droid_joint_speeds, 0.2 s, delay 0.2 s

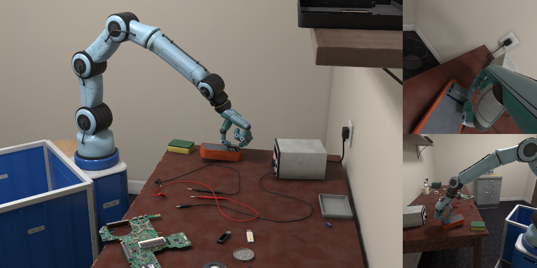R joints 63 0 39 82 21 33 -53, 587 -567 56, -18 -5 -98, 87 -47 -13, 16, tips 20 32 128, 21 79 129, 8 53 76, -12 50 68, -26 49 62. Camera -495 -1906 769, 53 77 -36, 82 -57 0

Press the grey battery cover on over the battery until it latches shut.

[0.01, 0.01, 0.04, 0.01, 0.04, -0.06, -0.05, 0.99, 0.000, 0.000, 0.000, 0.000, 0.000, 0.000, 0.000, 0.000, 0.000, 0.000, 0.000, 0.000, 0.000, 0.000, 0.000]
